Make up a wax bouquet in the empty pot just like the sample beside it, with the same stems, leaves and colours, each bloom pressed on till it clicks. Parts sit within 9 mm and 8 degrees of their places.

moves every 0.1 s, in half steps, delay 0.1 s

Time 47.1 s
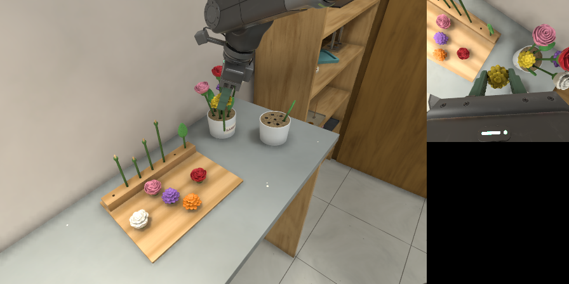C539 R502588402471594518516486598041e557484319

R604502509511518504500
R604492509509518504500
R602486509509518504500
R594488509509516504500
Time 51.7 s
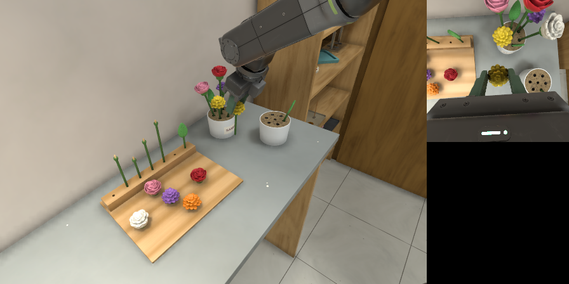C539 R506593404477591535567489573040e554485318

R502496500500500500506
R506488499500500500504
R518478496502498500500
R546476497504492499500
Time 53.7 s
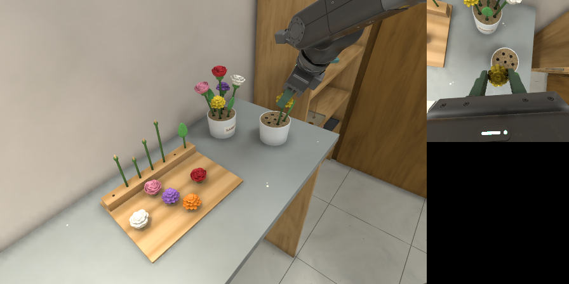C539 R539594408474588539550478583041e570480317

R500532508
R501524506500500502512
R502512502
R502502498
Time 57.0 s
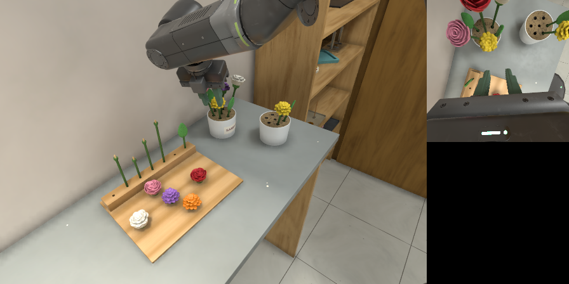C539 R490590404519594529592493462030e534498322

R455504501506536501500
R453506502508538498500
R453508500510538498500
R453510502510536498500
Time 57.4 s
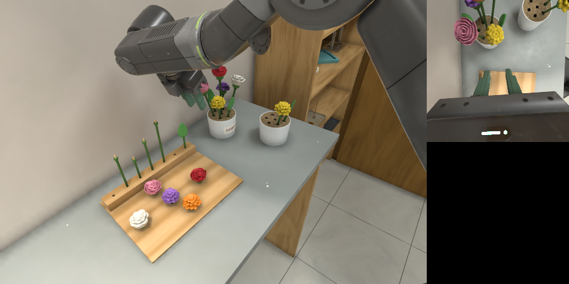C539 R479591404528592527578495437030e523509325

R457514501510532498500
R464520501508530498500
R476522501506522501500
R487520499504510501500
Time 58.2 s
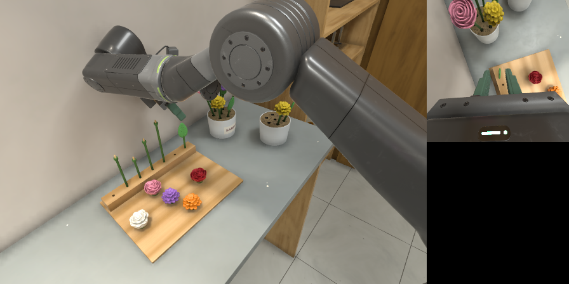C539 R467598405538589525555500416030e511527329

hold
hold
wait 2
R504496499
R506496499
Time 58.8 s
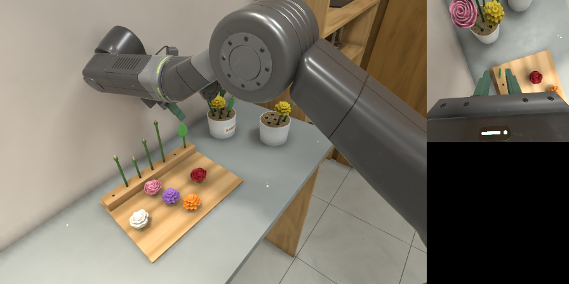C539 R467598405538589525555500416030e511528329

hold
hold
hold
R504512497
R504528497
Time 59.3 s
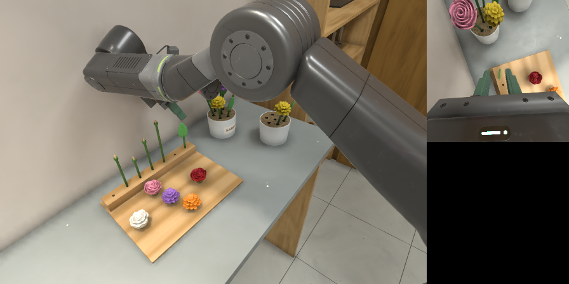C539 R468599405538589525555500416030e511527329

R504546497
R504556497
R504548497
R502530500
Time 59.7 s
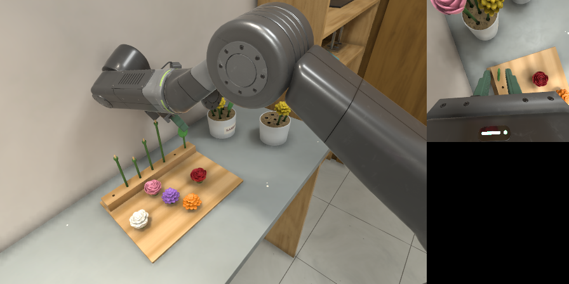C539 R468609404538589525555499416030e510530329

R502512500
hold
hold
R502498498500500502477
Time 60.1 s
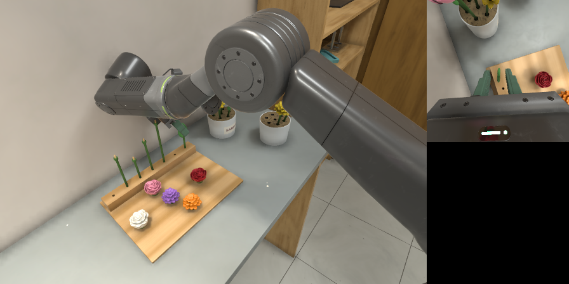C539 R468612405538589525555500416030e509532330

hold
hold
hold
hold
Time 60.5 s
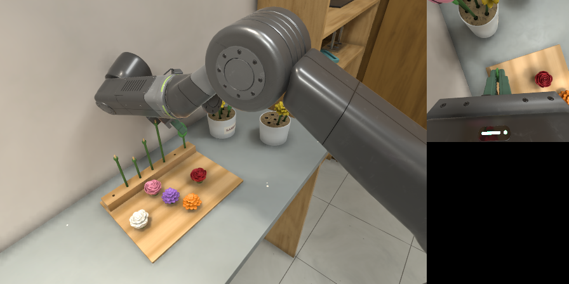C539 R468612404538589525555500416005e510531330

hold
R504486499
R504470499
R504444497
R508428498500498498500
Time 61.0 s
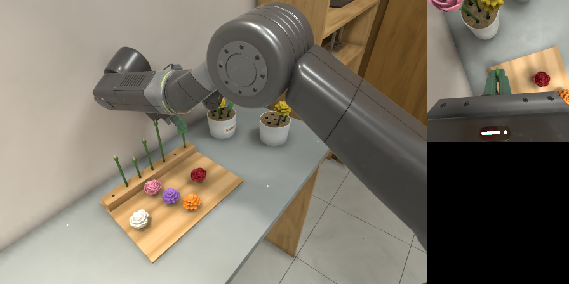C539 R468608405537589525555500416005e510530329

R539432500497490496500
R574452501494482493500
R597470504494476491500
R604486509492472491500
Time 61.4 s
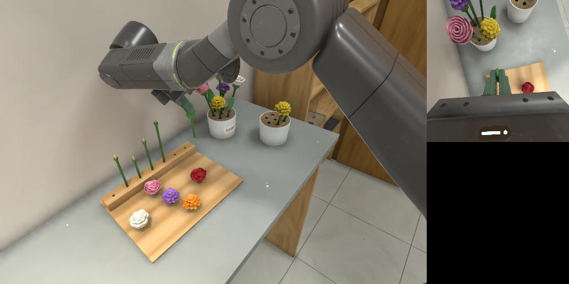C539 R478595405538589526563496422005e517519328

R603488522492470489500
R599482535492472489500
R593476546492472489500
R588470551492472489500
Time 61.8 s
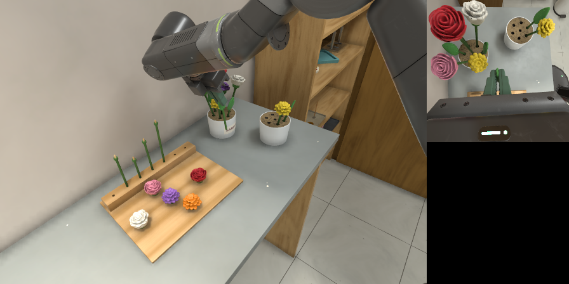C539 R502592413539587530579485441005e532504329

R585472556492474489500
R582478559492474489500
R576498552492478489500
R565516540494482491500
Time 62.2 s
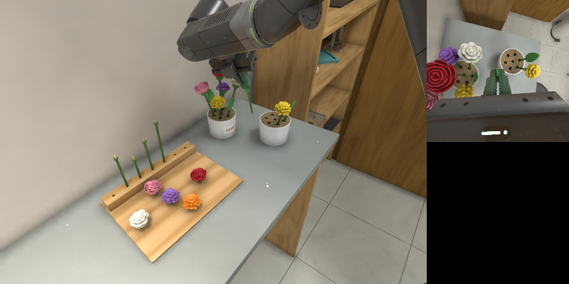C539 R518588424539586531587476456005e539502333

R545524519
R521522504500496498500
R508512498
R504504497
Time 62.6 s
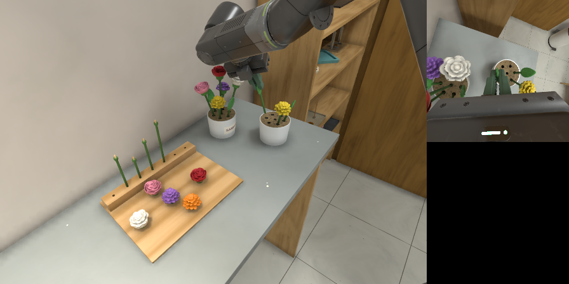C539 R526593428540586532589472463005e542503337

hold
hold
R504504497
R505512497
R507524496
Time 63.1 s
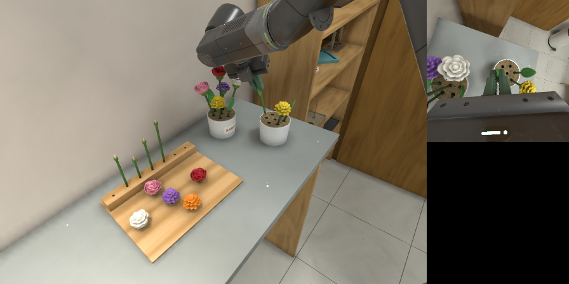C539 R526593428540586532589472463005e542503337

R511532494
R513538493
R513536493
R511530494
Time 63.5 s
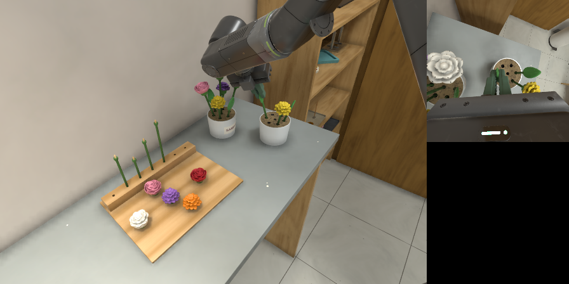C539 R528600427541586532588472463005e542504338

R507520496502498502517
R504510497
R502502498500500500500
hold
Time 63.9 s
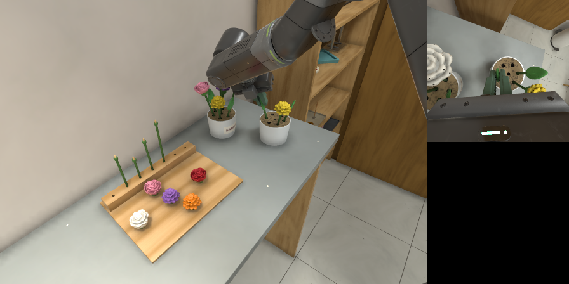C539 R529605426540585533589473463017e542505339

hold
hold
R497486495
R489472488
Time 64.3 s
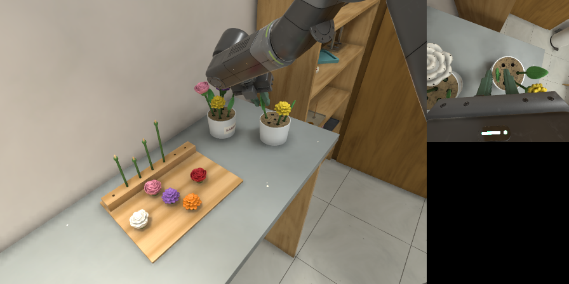C539 R529605426540586533589472463022e541505339

R474456475498498500500
R459450460494494501500
R441474441489486504500
R428506427481478506500
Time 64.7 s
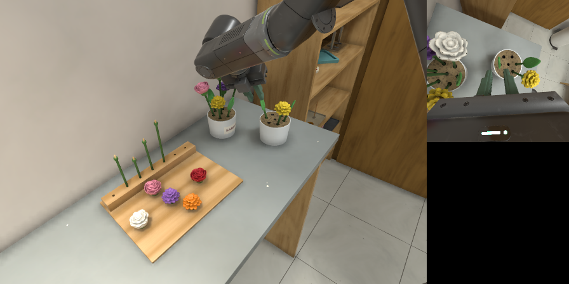C539 R519597418537588531591472469022e540500332

R422528420477474507500
R424534420477472507540
R424534418477472509540
R424532418480470510540
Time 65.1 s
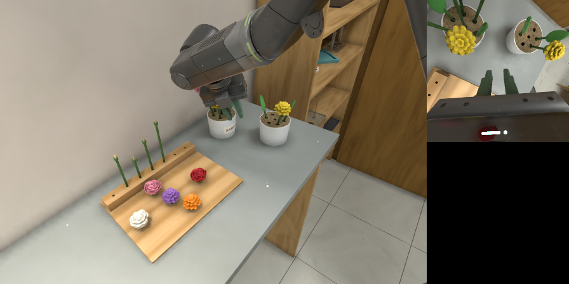C539 R502604400527594522596474493023e534500325

R424528420480470510540
R424526420480470510519
R422526418482470512500
R422524418482470514500
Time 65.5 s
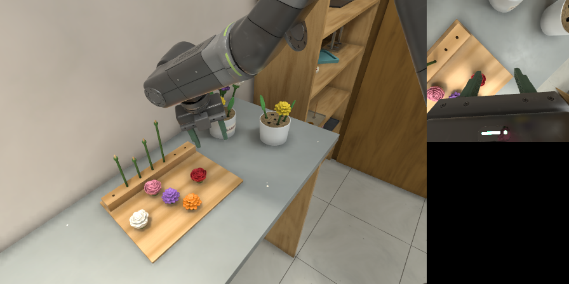C539 R487610385517597514597480516064e530501321

R424524418482470514500
R424526420484468513500
R429530425486470513500
R440534435488476513500
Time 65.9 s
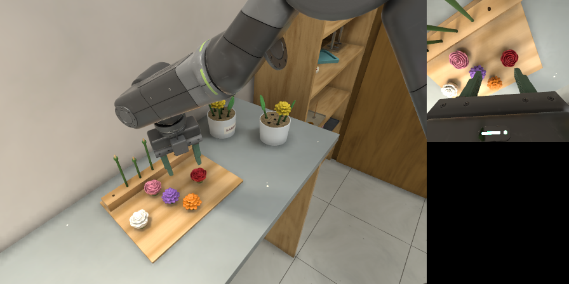C539 R470616367506600505591493540064e523502314

R460530457492484510500
R481522477495492505500
R494512493
hold
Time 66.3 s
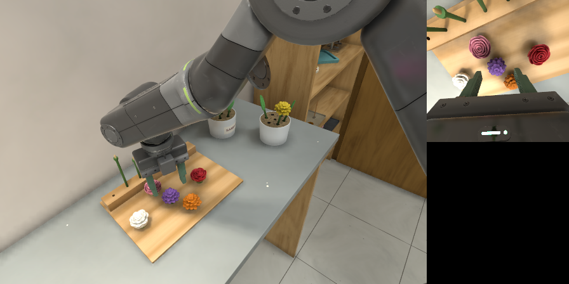C539 R462622359500600500587500550064e518506312

hold
R504498497
hold
hold
R502506500500500500492
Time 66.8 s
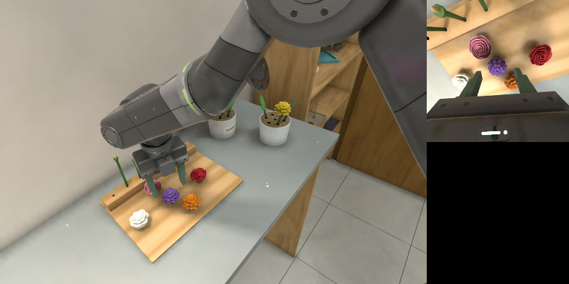C539 R462622359500600500587500550064e518506312

R500518500
R500532500
R500540500
R502534500
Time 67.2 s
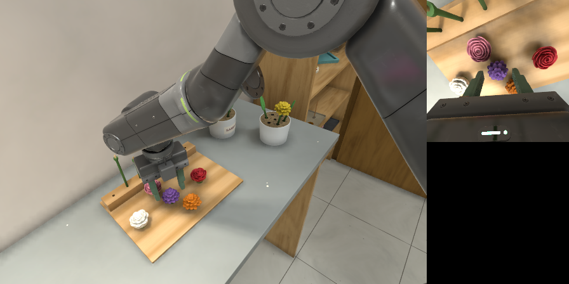C539 R461629359500600500587500550056e515510314

R502522500
R502510498
hold
hold
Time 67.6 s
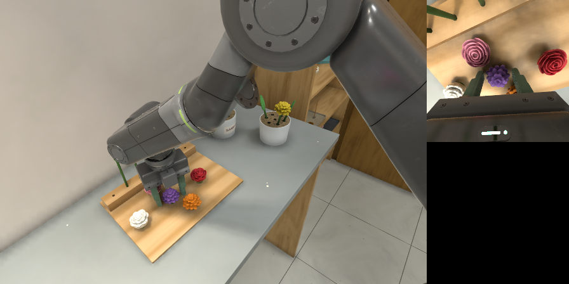C539 R461632359500600500587500550056e514512314

R504498499500500502480
hold
hold
hold
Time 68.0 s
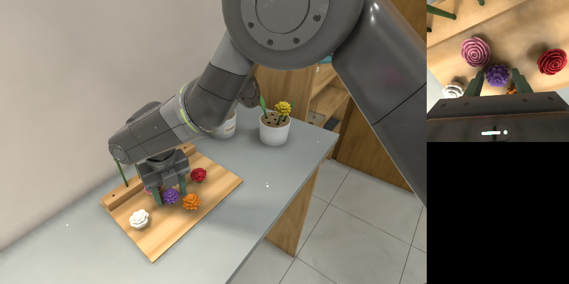C539 R461632359499600500587500550056e514511314

hold
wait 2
R502496500500500500495
hold
R502498498
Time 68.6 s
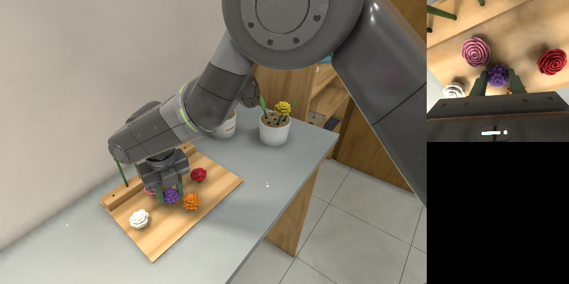C539 R461632359500600500587500550040e514511314

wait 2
R502498500
R502492500
R502482500
R496466503500504500500
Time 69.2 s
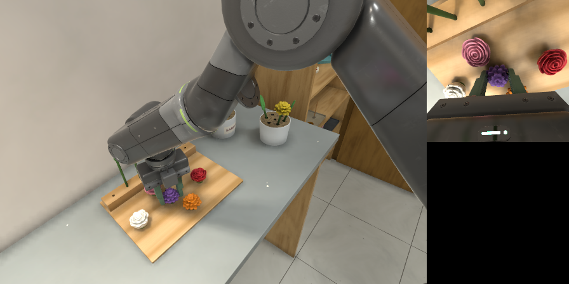C539 R461631359500600500587500550040e515511314

R488448509500510500500
R475432519500518500500
R465422528500524500500
R459420531500528500500
